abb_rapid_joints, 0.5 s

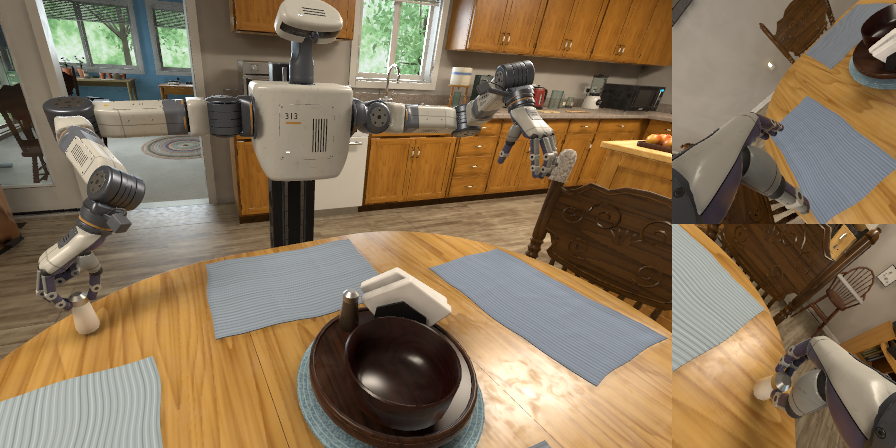R joints 89 84 -103 113 -132 84 -76, 458 -519 82, 0 0 -100, 37 -93 0, 23, tips 15 28 124, 24 66 125, 7 67 125, -10 41 58, -21 40 53. L joints 10 87 18 112 84 -83 21, 463 453 305, 0 0 -100, -100 0 0, 96, tips 15 12 123, 21 -106 124, 4 -106 125, -13 -107 122, -28 -104 102. Torso joints 617. Base. Camera 1091 -235 512, -85 30 -43, 31 95 5
T_ROB_R: MoveAbsJ [88.7,84.4,-102.9,112.6,-132.5,83.7,-76.4], vmax, fine, tool0;
T_ROB_R: g_MoveTo 23.3;
T_ROB_R: Set_thumb [15.2,28.0,123.9];
T_ROB_R: Set_index [23.9,66.0,125.2];
T_ROB_R: Set_middle [6.6,66.6,124.5];
T_ROB_R: Set_ring [-9.6,40.5,58.0];
T_ROB_R: Set_little [-21.4,40.1,52.7];
T_ROB_L: MoveAbsJ [10.2,87.3,18.0,111.9,84.4,-82.7,21.3], vmax, fine, tool0;
T_ROB_L: g_MoveTo 96.0;
T_ROB_L: Set_thumb [15.0,12.0,123.1];
T_ROB_L: Set_index [21.1,-105.6,124.2];
T_ROB_L: Set_middle [4.0,-106.2,125.3];
T_ROB_L: Set_ring [-12.6,-106.9,121.5];
T_ROB_L: Set_little [-28.1,-104.4,102.2];
Set_torso [617.3];
Set_base [0.0,0.0,0.0];

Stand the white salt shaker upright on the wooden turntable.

T_ROB_R: MoveAbsJ [95.3,74.6,-101.8,114.6,-126.5,95.3,-71.4], vmax, fine, tool0;
T_ROB_R: g_MoveTo 8.8;
T_ROB_R: Set_thumb [16.2,40.0,120.8];
T_ROB_R: Set_index [22.9,59.3,123.0];
T_ROB_R: Set_middle [6.4,60.9,122.5];
T_ROB_R: Set_ring [-10.6,43.2,55.5];
T_ROB_R: Set_little [-21.4,41.1,50.7];
T_ROB_L: MoveAbsJ [11.6,86.8,16.7,112.0,84.0,-83.0,21.2], vmax, fine, tool0;
Set_torso [618.7];
Set_base [0.0,0.2,0.0];
